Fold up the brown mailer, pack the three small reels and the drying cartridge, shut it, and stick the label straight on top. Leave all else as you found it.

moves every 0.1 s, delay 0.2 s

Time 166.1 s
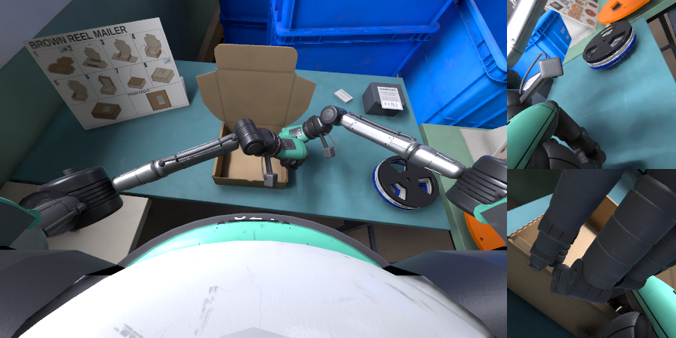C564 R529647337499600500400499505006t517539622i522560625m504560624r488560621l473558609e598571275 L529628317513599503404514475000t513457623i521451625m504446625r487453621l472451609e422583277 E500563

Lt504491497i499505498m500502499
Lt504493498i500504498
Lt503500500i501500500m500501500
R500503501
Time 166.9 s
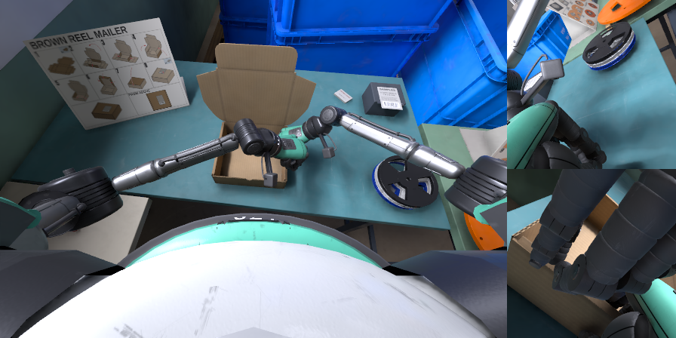C564 R529648338499600500400499504004t515539622i518558624m504558624r488558620l472556608e597571276 L529627317513599504404514475000t513458623i522452625m504447625r487449621l472447609e422583278 E500563

Rt504528486i502478490m500491496l500499500 L490505503500507500500
R500503500 L492510502499506500500
L496514501
Ri500479491l500498500 L498512500
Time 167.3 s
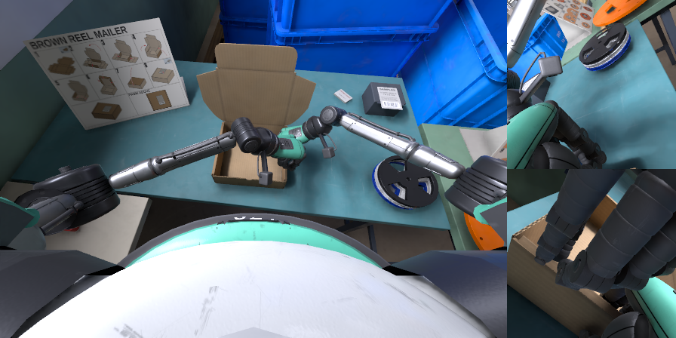C564 R529648338499600500400499504004t516539622i518558625m504558624r488558620l472556608e597571276 L527628317514599503403514480000t513459623i522452625m504448625r487449621l472447609e420581279 E500563

L498511501
R500503500 L497514501t503486494i500506497m500504498
Ri504477489 L497516501t504477489i499511494m501506497
L498516501t503479490i498513494r500504500l500502500
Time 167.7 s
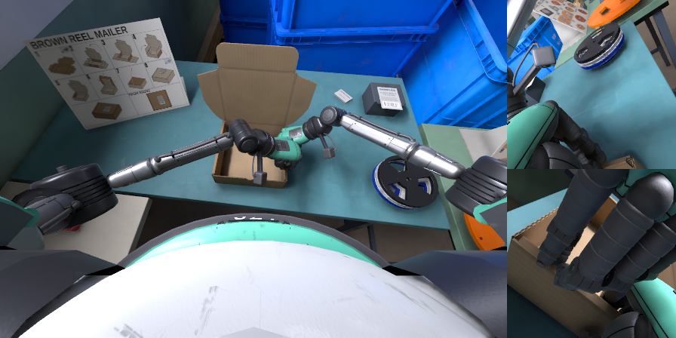C564 R529648338499600500400499504003t515539622i516557624m504557624r488558620l471556609e598571276 L526631318514599502403514482000t513457622i522451625m504448625r487449621l472447609e420581279 E500563

L498516501t503485494i497508497m501505498l500504500
Rt504528486i501479490 Lt502490497i499504498m500505499
Lt505496500i502501500m500503500
Rt502526488i500482491m501493496r499500500 L498513502t504500501i500499500m500502500
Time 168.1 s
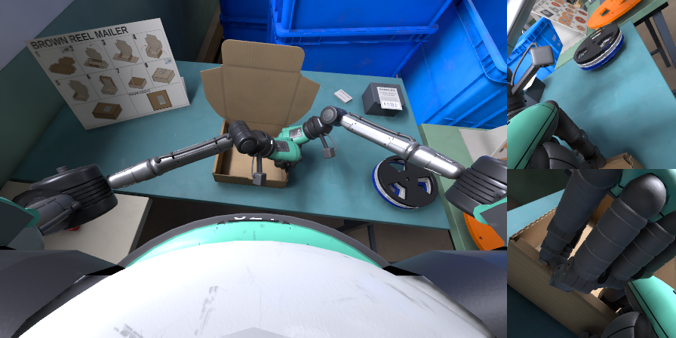C564 R529648338499600500400499505003t515539622i519557625m504557624r488557620l471555609e598571276 L526632318515599503403515483000t510454620i519456623m504446624r487452622l472449609e420581279 E500563

Rt500518493i498488495m500495498r499501501 L497500501m500503499
R500503499t499513496i497492497m500497499r499502501l501500500 L498487501t504500501
R501502499t498509497i498493497m500498498r500501501 L501485501t505498501i499499500r500496500l500498500
Rt498506498m500498499 Lt505496500l500496500
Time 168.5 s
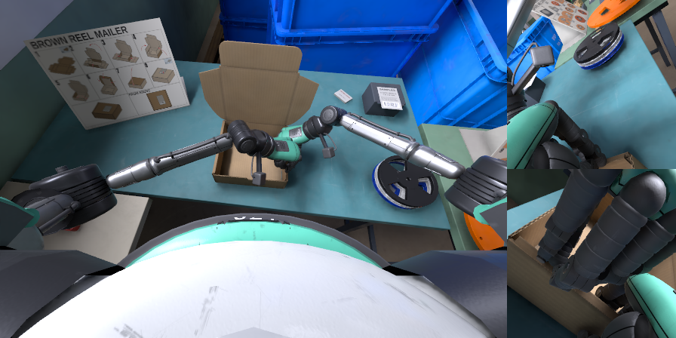C564 R529648338499600500400499505004t517539622i523557625m504557624r487558620l472555609e597571276 L525631318514599502403514483000t511454621i521455624m504445625r487453621l472451609e419581278 E500563

Rt498504499i499493498m500499499 Lt505495499m500503499
R501501500t499503499i499494498 L500499500t505494498i500500499m500504498
Rt499503499i500495498 Lt505493498i500501499
R501500500t500505499i500494499m500498500
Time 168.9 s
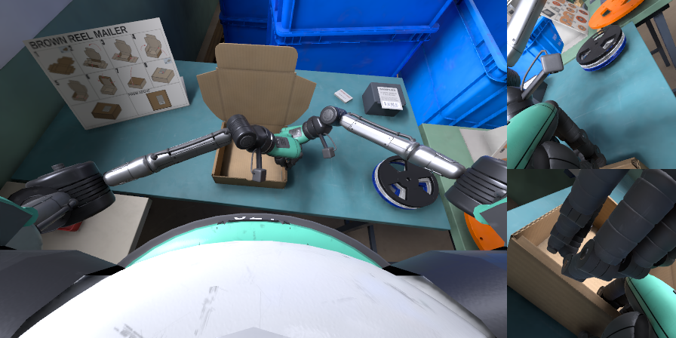C564 R529648338499600500400499505005t516538623i521558625m504558624r487559621l472556609e598571275 L525628318514599502403514482000t511455622i520455624m504446626r487450621l473448609e419580279 E500563

Lt505497500i500499500m500503499
Lt504502500i501496501m500502499
hold
Rm500497500
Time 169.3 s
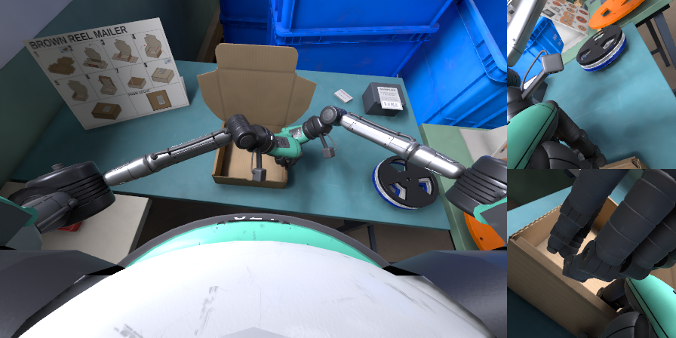C564 R529647338499600500400499505006t515537623i521557626m504558625r487559621l472556609e597571275 L525627318514599502403514482000t511454623i521455624m504445626r487449621l473447609e419580279 E500563

L501501500t503500500i501496501
Rl499500500 L505507498501500500500
Ri499494498m501498499l501500500 L509513497t503500500
L506514498i502496501
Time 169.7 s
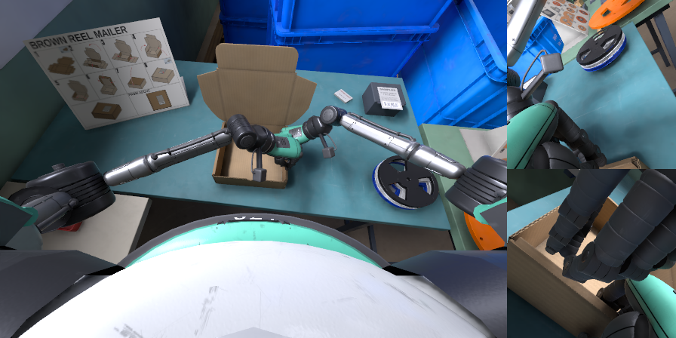C564 R529647338499600500400499505006t515536623i521557626m503557625r487559621l472555609e598571275 L525628318514599502403514482000t511455622i521455624m504446625r487449621l472447609e419580279 E500563

L500511500t502501500
L498510500i502495502
L497511500t502502501m501503499
L496510500t502500501i500498501r500501500
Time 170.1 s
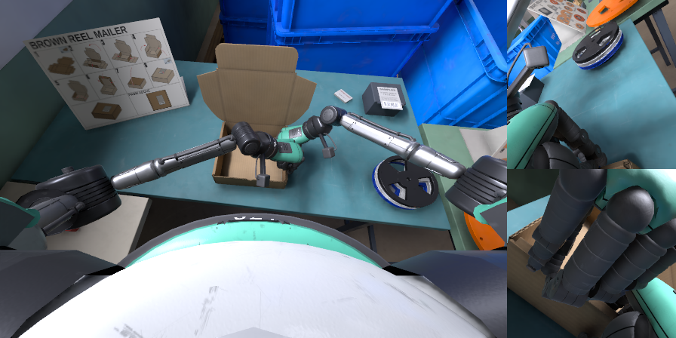C564 R529647338499600500400499505006t515536623i521557626m504557625r487559621l473556609e597571275 L527633317514599503403514482000t511454621i522454624m504446625r487449622l472447609e421582278 E500563

Lt502500501
L496509500499500501500t503500501i499501499
hold
Li499501499
L496507500
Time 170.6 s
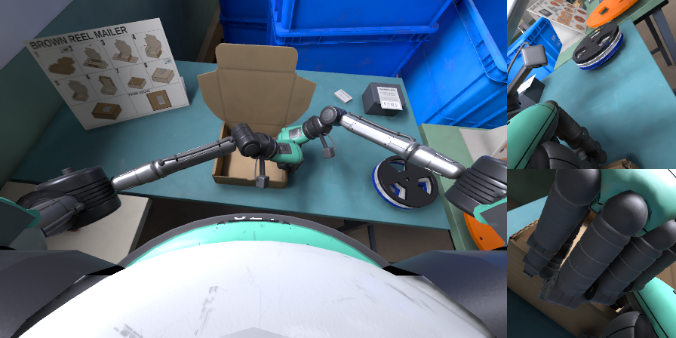C564 R529647338499600500400499505006t515536623i521557626m504557625r487559621l473556609e597571276 L527633317515599504403515483000t512452621i523452625m504445626r487450621l472447609e421582278 E500563

L495497500t503500501
L493488501t504500501i499502499
L493492503t504499500m500505498
L494503502t504498500
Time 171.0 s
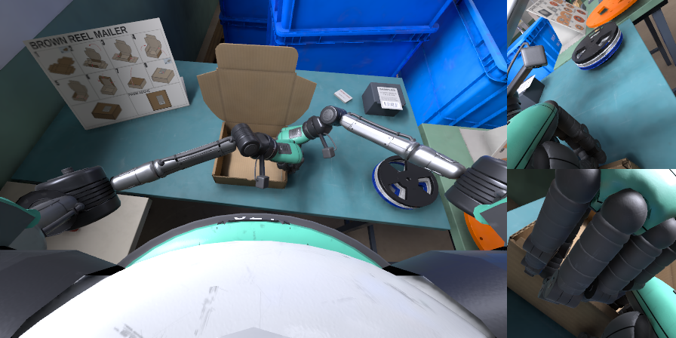C564 R529647338499600500400499505006t515537623i521557626m504557625r487559621l473556609e597571275 L527633317514599504402514483000t512452621i522452625m504445626r487448622l472447609e421582278 E500563

L497509501t504497499i499503499
L499510500t504498500i499505498r500501499l500504500
L499514500t504499500i499505499m500504499
L499517500
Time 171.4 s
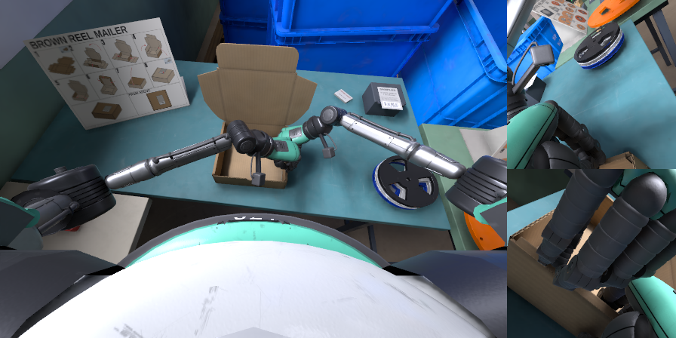C564 R529647338499600500400499505006t515537623i521557626m504557625r487559621l473556609e598571275 L525631318515599503403515483000t511453622i522452624m504445626r487450622l472447609e419581278 E500563

L498518501
Rt500507498i500494498l499501500
hold
hold
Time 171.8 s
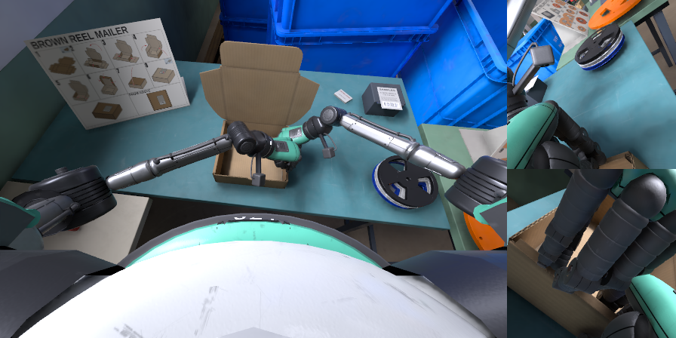C564 R529648338500600500400500505006t515536624i521557626m504557625r487559621l473556609e598571276 L526632318516599504403516483000t511453622i521453625m504445626r487451621l473451609e420582278 E500563

hold
hold
hold
R500499501t501504499i500497499m500499499 L498504500t504500500i499502499m500502499r500498501l499498500
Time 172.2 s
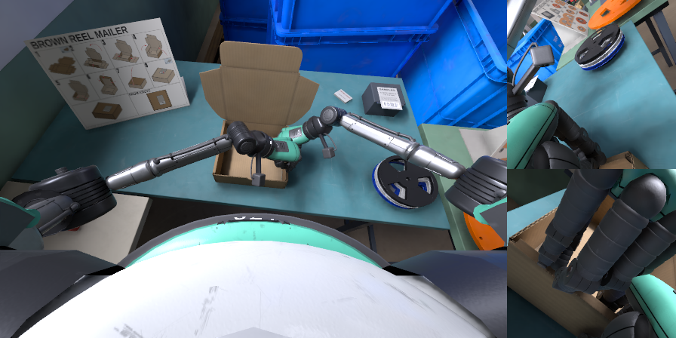C564 R529648338500600500400500505006t515536624i521557626m504557625r487559621l472556609e598571276 L526632318516599504403516483000t511453622i521453625m504446625r487451621l473451609e420582278 E500563

R500498501t501500500i500499500m500499500 L497491500t504508502i501490502m500496500r500491501l499495500
R501498501t500499500i500501500m500501500r500501500l500501500 L491482502499499501500t504517502i501485502m500491500r500489500l499485501
Rt499498500i500502500m500502500r500502500l500502500 L479478503500497500500t504519502i501483501m500488500r500485500l500482500
Rt499498500i500502500m500503500r500503500l500503500 L466483505500496500500i499485500r500488500l500488500
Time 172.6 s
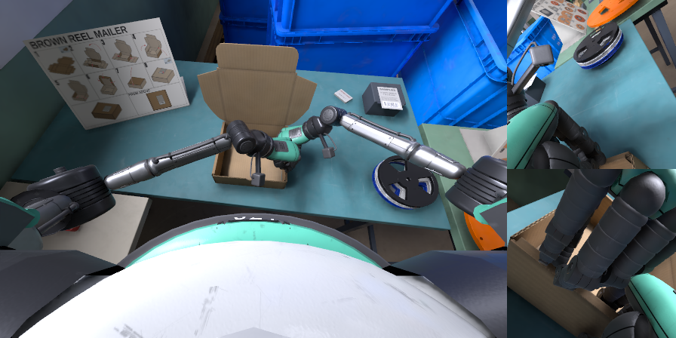C564 R529647337499600500400499505006t515536624i521557626m504557625r487559621l472556609e598571275 L524630317514599503403514483000t511455622i521452625m504445626r487448621l472449609e419581278 E500563

Rt500498500i500502500m500503500r500504500l500504500 L459488507499495500500i499492500l501493499
Rt500494500i500507499m500507500r500506500l500508500 L456490509499495500500i499496500r500497500l501496500e466482490
Rt500494500i500507499m500507500l500509500 L459492509499495500500
Rt500494500i500506499m500505500 L474495506500497500500
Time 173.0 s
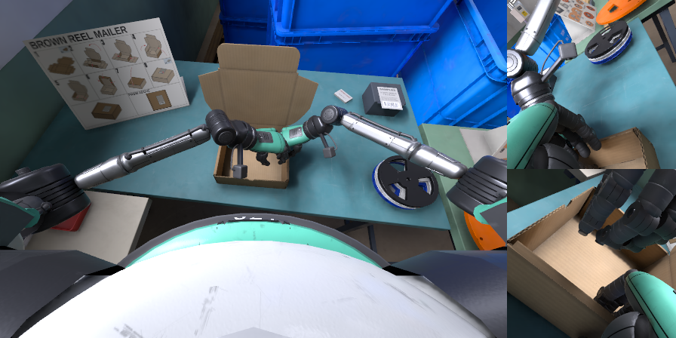C564 R529647337499600500400499505014t515532624i521561626m504561626r487561621l472559609e598570275 L512623320514599504404514477025t515473624i521433626m504433626r487433621l472433609e408577275 E500563

Rt500498500i500503499m500501500
Rt500501500 L500500500
Rt500502500
Rt501506499m500498499r500497500l500497500
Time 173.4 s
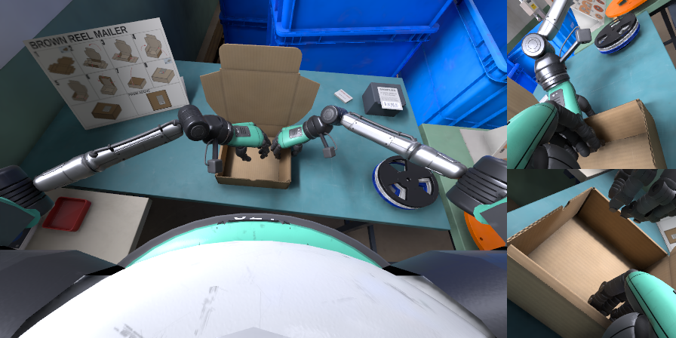C564 R529647337499600500400499505028t515525624i521568625m504567626r487566621l472568609e598571275 L500621322514599505405515473026t515474624i521432626m504433626r487432621l473430610e399572272 E500563

Rt501514497i500495500m500496499
R500500499t502522493i499490498m500493497
Rt502523492i499489497m500492497r500497499
Rt501513496i500490498m500493498l500498500
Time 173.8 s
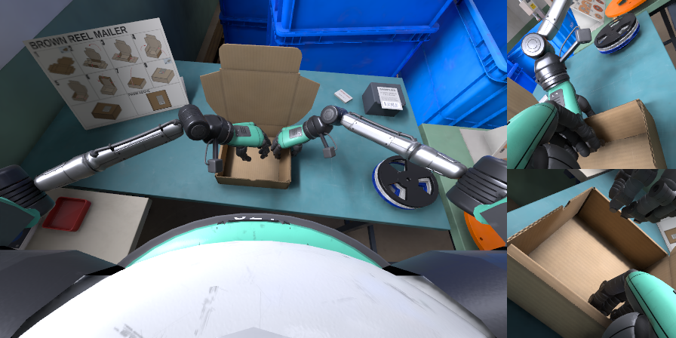C564 R529647337499600500400499505024t515529624i521568625m504567625r487565621l472566609e598571275 L500621322514599504405514473026t515474624i521432626m504433626r487432621l473430610e399572272 E500563

Rt500501500i500496499m500497500r500499500
Rt500497502i500498500m500499501r500501501l500498500
Rt500497502i500499500l500497500
Rt500500501l500499500 L489494500500496500500
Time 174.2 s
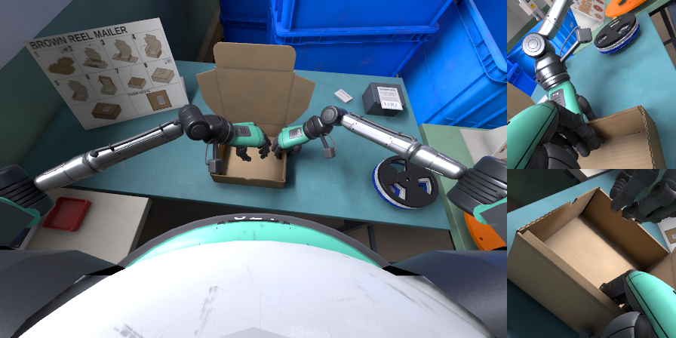C564 R529647337499600500400499505007t515540621i521563624m504562624r487562621l472564609e598571275 L500621322514599504405514473026t515474624i521432626m504433626r487432621l473430610e399572272 E500563

R500501500t500503498i500499500r500499499l500501500 L470485501500488500500
R499501499t500503498i500501500m500501499r500500499l500503500 L456478502500483500500
Rt500502498m500502499r500501499l500504500 L452476502499482500500
Rt500501499i500502500m500503499r500503500l500504500 L453476503499482500500
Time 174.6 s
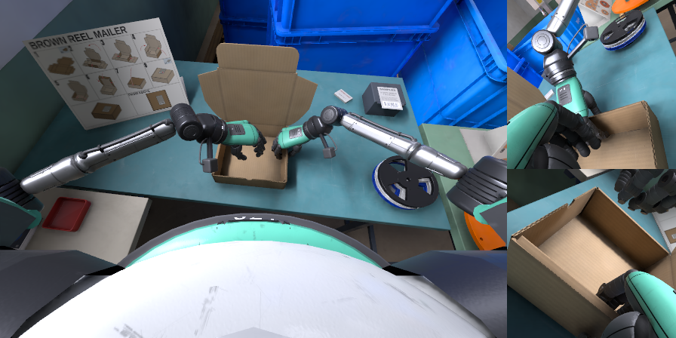C564 R529647337499600500400499505012t515536623i521563625m504562625r487563621l472563609e598571275 L494618322513599505407514465026t515474624i521432626m504433626r487432621l473430610e394569268 E500563

Rt500500499i500503500m500503500r500504500l500504500 L453477503500482500500
Rt500488501i500510500m500509500r500510501l500511500 L453477503500482501500
Rt500480502i500516500m500511501r500512501l500512500 L453477503499482501500
Rt500480502i500516500m500512501r500510501l500510500 L453477503499482500500
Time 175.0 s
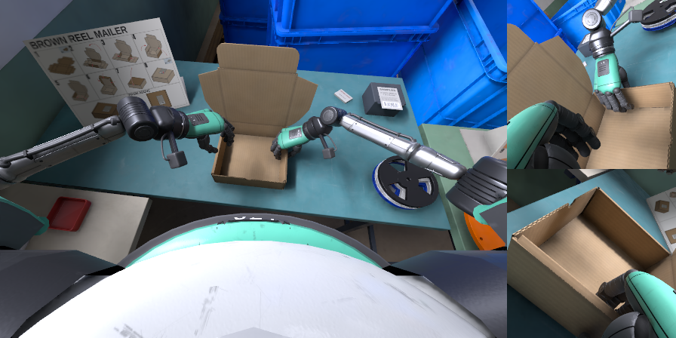C564 R529647337499600500400499505016t515536622i521566625m504566624r487565621l472567609e598571275 L474607324512599509420515442026t515474624i521432626m504433626r487432621l473430610e381556257 E500563

Rt500489501i500509500m500509501r500506500 L453477503500482500500
Ri500499500 L452477505500482501500
Ri500495501m500501500 L451478508499482501500
Rt500502501i500499501 L452477506499482500500
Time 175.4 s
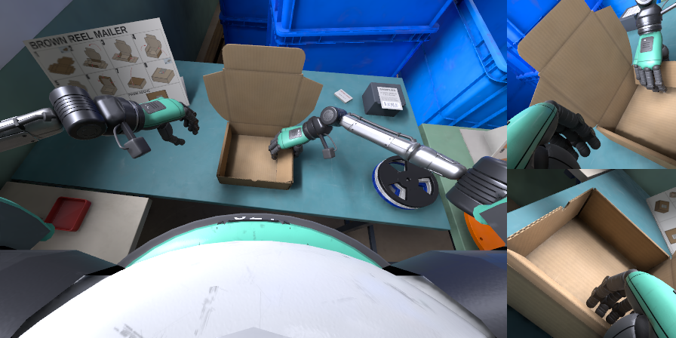C564 R529647337499600500400499505048t515517624i521582625m504578625r487577622l472579609e598571275 L456598325509599511436514425026t515474624i521432626m504433626r487432621l473430610e372535246 E500563

Rt500507500i500499500m500497500 L454475501500482500500e505452474
Rt500508500i500499500 L466480497500486500500
Rt500510499i500497500r500498500l501499500 L484490498
Rt501510499i500496500m500498500r500496500
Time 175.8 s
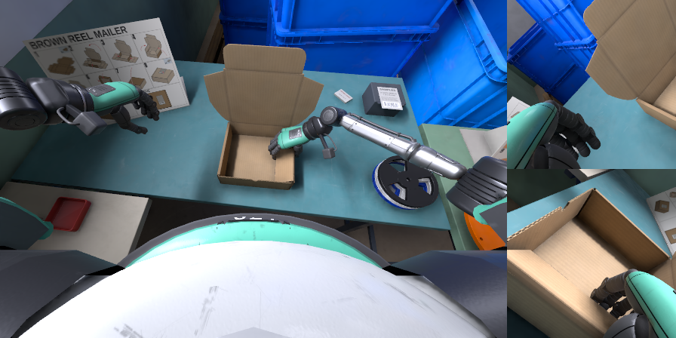C564 R529647337499600500400499505050t515516624i521580626m504580625r487578621l472580609e598571275 L435588327506599512458514410026t515474624i521432626m504433626r487432621l473430610e372513236 E500563

Rm500498499r500499500
Rt500506499i500497499r500499500l500499500
Rt499504500
Rt499502500i500498500m500501501
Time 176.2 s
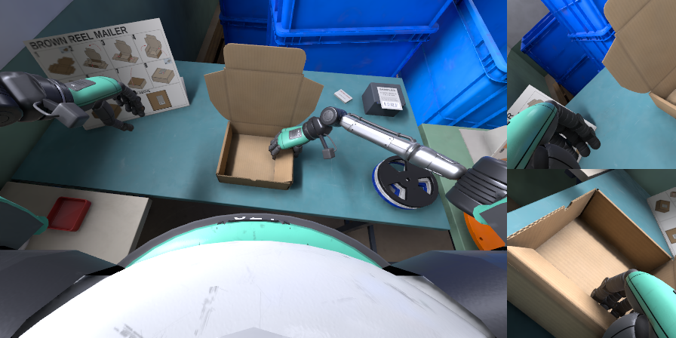C564 R529648337500600500400500505044t516520624i521580626m504577625r487577622l473580609e598571275 L429585326505599513467514407026t515474624i521432626m504433626r487432621l473430610e373509233 E500563

R500498500i500499500
Rt499502499
Ri500499500
Rt499502499
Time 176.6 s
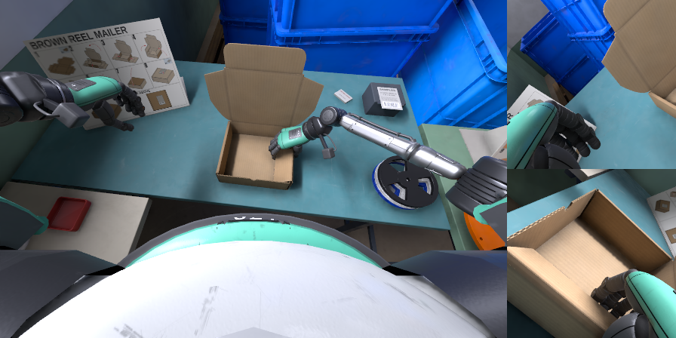C564 R529647337500600500400500505045t515519625i521580625m504577625r487578622l472580609e598571275 L429585326505599513466514407026t515474624i521432626m504433626r487432621l473430610e373509233 E500563

hold
Rt500502500 L502501500500501500500t500503501i500498500m500497500r500497500l500498500
L516511501500507500500t500508501i500492500m500491500r500492500l500492500
L531521502500514500500t500514501i500487500m500486500r500487500l500489500
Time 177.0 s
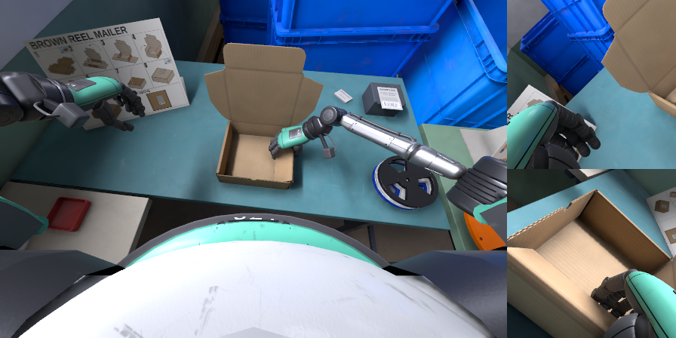C564 R529647337499600500400499505046t515518624i521581625m504577626r487577622l472580609e598571275 L429585326505599513466514407026t515474624i521432626m504433626r487432621l473430610e373509233 E500563

Rm500501500 L540524499500517500500t500511500r500489500l500490500
L544523493500518500500l500493499
L545521489501518500500
L545520488501518500500
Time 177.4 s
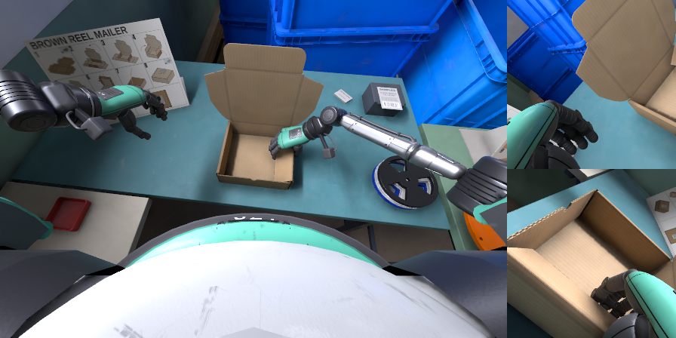C564 R529647337499600500400499505046t515518624i521580625m504577626r487577622l472580609e598571275 L440592327507599512451513414049t515485625i521421626m504420626r487421621l473419610e371521240 E500563

L544521490500518500500
L543523493500518500500
L542523495500517499500
L542523495500517499500
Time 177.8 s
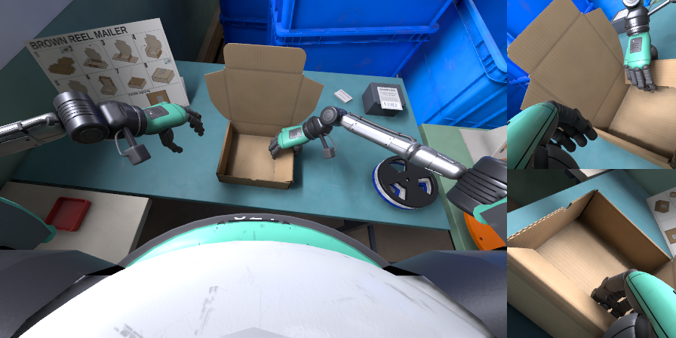C564 R529647337499600500400499505047t515518624i521580625m504578626r487577622l472580609e598571275 L459602322509599510430513430053t515487625i521419626m504418626r487418621l473416609e373541249 E500563

L543523494500518500500
L543522494501518500500
L544520494500517500500
L545518494500517501500
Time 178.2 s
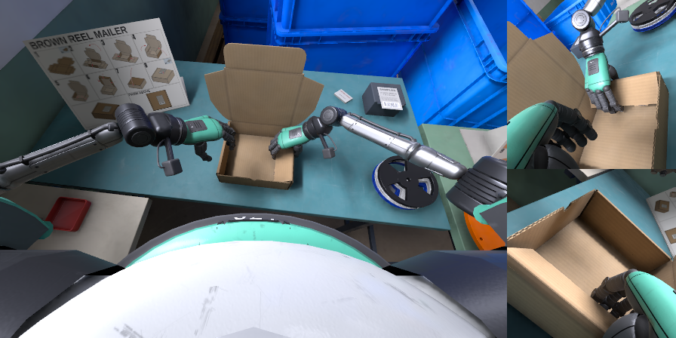C564 R529647337499600500400500505047t515518624i521580625m504578626r487577622l472580609e598571275 L478612320512599506414513451053t515487625i521419626m504418626r487418621l473416609e383560258 E500563

L547514495500517502500
L549511495500517503500
L550510495500516503500e542514531
L550510495500516503500
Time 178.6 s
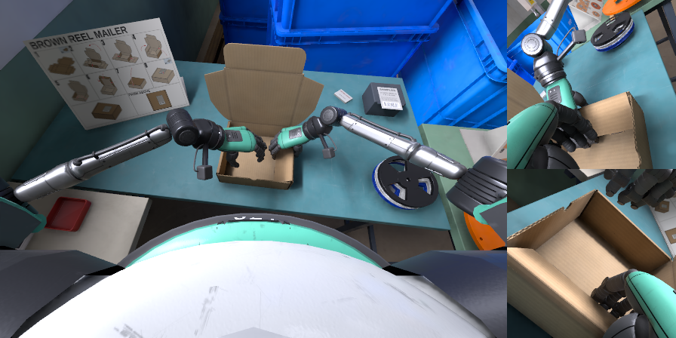C564 R529647337500600500400500505047t515518624i521580625m504578626r487577622l472580609e598571275 L497620317511599503404511475053t515487625i521419626m504418626r487418621l473416609e397572268 E500563

L550510496500516503500
L546509496500515503500
L529504497500509501500
L510501499500503500500
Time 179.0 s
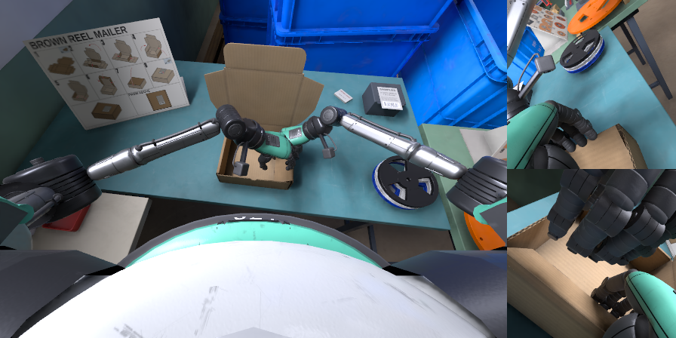C564 R529647337499600500400499505047t515518624i521580625m504578626r487577622l472580609e598571275 L519625315506600500400506499053t515487625i521419626m504418626r487418621l473416609e417577281 E500563

hold
hold
hold
hold
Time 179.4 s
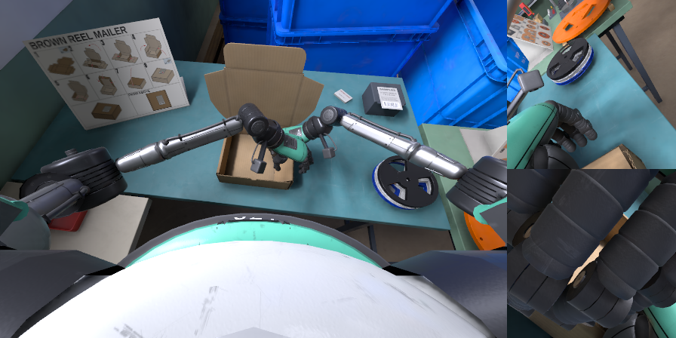C564 R529647337499600500400499505047t515518624i521580625m504578626r487577622l472580609e598571275 L526626315505600499400505507053t515487625i521419626m504418626r487418621l473416609e425578285 E500563

L503513499501500501500t500498500m500501500r500504500l500505500
L505526498t501490499i500504499m501503499
L503529498t500496500i500502500m500503500r500502500l500503500
L501523500t500494499i500503499r500502500l500501500
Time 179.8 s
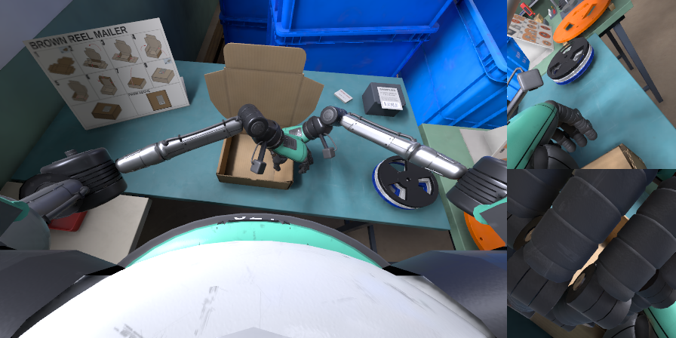C564 R529647337499600500400499505047t515518624i521580625m504578626r487577622l472580609e598571275 L526627315505600500400505507053t515487625i521419626m504418626r487418621l473416609e425578284 E500563

L499517500t501485497i500508499m500505499
L499512500t500502500i500502500m500502500
Rl500499500 L499508499t500505501
Lt499511502
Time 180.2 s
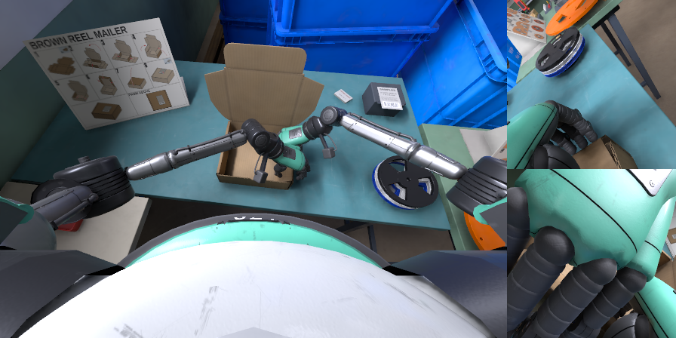C564 R529647337499600500400500505047t515518624i521580625m504578626r487577622l472580609e598571275 L527639314504600500400504507040t515478624i521424625m504422625r487422621l473420609e428581282 E500563

Ri500501500 Lt500507501
Rr500499500l500499500 Lt500504500i500499500
Rr501500500 Lt500496500i500503500m500503500r500503500l500504500
R499499500t500499500i500501500m500501500r500501500l500502500 L500501500500501500500t500494500i500505500m500505500r500505500l500506500
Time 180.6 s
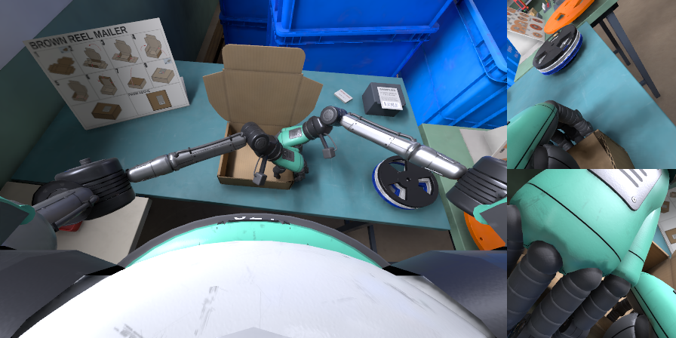C564 R529647337499600500400499505046t514518624i521580625m504578626r487578622l472579609e598571275 L527641314504600500400504507045t515484625i521424625m504423625r487423621l473420609e428581282 E500563

R498499500t500495500i500503500m500504500r500504500l501503500 L500502500m500505500l499506500
R497499500t500492500i500504500m500506500r500506500l501506500 L501502500t500500499i500505500m500505500r500505500l499506500
R497499500t501493500 L502503500i500505500m500505500r500505500l500506500
Rt501495500 L502504499t500502500i500505500m500505500r500505500l500505500
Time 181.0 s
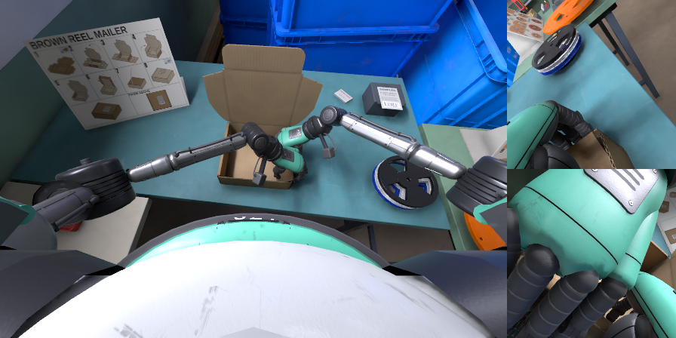C564 R529647337499600500400499505050t514516625i521581625m504579626r488579622l473580609e598571275 L527641314504600500400504508039t515482625i521428625m504427625r487427621l473426609e428581282 E500563

Rl499503500 L501504499i500505500m500505500r500505500l500505500
R500500500t500499500 L501504500i500505500m500505500r500505500l500505500
L502504500i501500500m500505500r500505500
L501504500t501482497i500507498m500503499r500505500l500504500
